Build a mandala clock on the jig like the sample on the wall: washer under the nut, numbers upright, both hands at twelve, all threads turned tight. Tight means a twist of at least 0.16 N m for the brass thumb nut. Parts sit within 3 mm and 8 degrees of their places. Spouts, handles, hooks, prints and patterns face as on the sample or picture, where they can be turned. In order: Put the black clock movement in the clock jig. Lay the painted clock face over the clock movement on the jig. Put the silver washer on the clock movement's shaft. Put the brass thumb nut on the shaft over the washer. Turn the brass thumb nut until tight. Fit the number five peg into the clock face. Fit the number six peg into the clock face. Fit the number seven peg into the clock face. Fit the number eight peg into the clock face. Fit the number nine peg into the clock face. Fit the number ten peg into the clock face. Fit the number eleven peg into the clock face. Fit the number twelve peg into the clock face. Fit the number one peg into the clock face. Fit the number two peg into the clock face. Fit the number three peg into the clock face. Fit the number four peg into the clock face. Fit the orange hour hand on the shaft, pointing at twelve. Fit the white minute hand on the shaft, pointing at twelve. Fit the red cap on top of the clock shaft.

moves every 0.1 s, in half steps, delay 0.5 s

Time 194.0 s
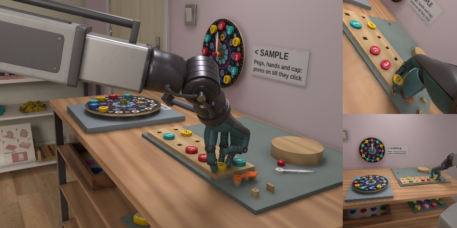C516 R527576434500600500565500576024t515529621i524567623m506567622r491531576l482532567e488521407

hold
R500498500r500499496l500500498
R500492500r500500496l500501498
R501480503
R500468504r500500496
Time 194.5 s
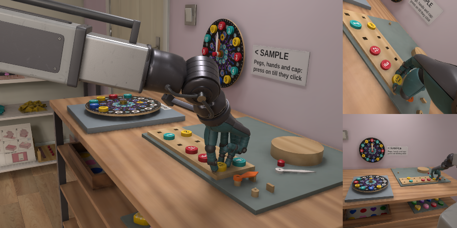C516 R527576434500600500565500576023t515529621i524567622m507567622r492529571l484531562e488521407

R493464521
R483466545
R472468577
R464472602500498500500
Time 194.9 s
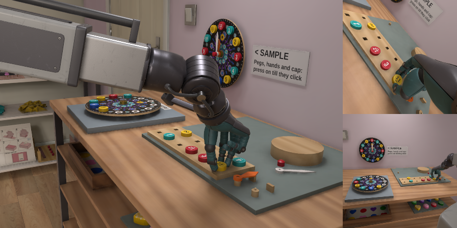C516 R527575434500600500565500576023t515528621i523567623m507567622r492528567l483531558e488521407

R458480617
R455486622500498500500
R453488621500498500500
R453488621
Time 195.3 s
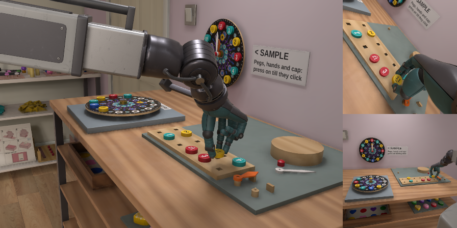C516 R526568439500600500565500576023t515528621i523567623m506567622r492528565l483531557e486515411

R453490621502498501500
R455490622
R455490622500498500500
R455492622500496500500
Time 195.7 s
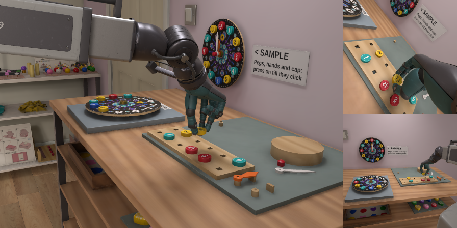C516 R517563462500600500564500577023t515528621i523567623m506567622r492528565l483531556e479511430

R455496622
R455498622
R456500620502498501500
R456502620
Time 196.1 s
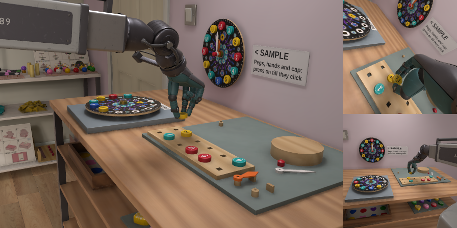C516 R507561488500600500563500577023t515528621i523567623m506567622r492528565l483531556e471509451

R456504620502498501500
R454504620
R454504620502498501500
R456506620503496499500
